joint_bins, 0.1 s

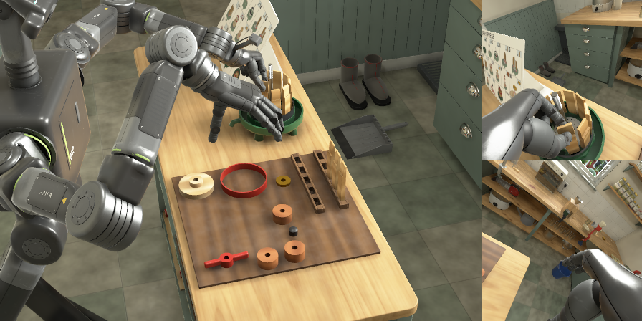R joints 111 44 -64 101 -102 104 -134, 457 -204 514, 7 -5 -100, 99 9 7, 96, tips 15 -12 123, 21 106 124, 4 106 125, -13 107 122, -28 104 102. L joints 50 78 -59 108 39 -74 116, 476 490 175, 38 -13 -91, -30 -95 1, 0, tips 15 -37 124, 16 -55 125, 7 -45 63, -10 -43 56, -22 -42 51. Torso joints 384. Base. Camera 524 -1361 1357, -5 79 -62, 100 4 -4

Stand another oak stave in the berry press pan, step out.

128 128 128 128 128 128 128 255 128 128 128 128 128 128 128 128 128 128 128 128 128 128 128 128 127 128 128 128 126 130 0 128 128 128 128 128 128 128 128 128 128 128 128 128 128 128 128 128 128 128
